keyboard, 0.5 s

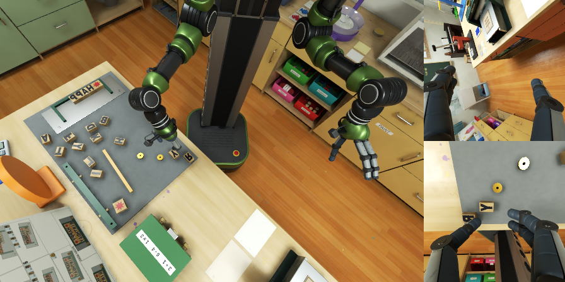R -94 752 322, -1 100 1, -78 -2 63, 46, tips 0 -32 145, 12 31 146, -12 31 147. L 495 568 193, 15 62 -77, -11 78 61, 126, tips 0 75 145, 12 -74 147, -12 -74 147. Base. Camera 869, 10 91 41, 99 -10 0

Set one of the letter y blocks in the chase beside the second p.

R> d9 r1 s4 e4
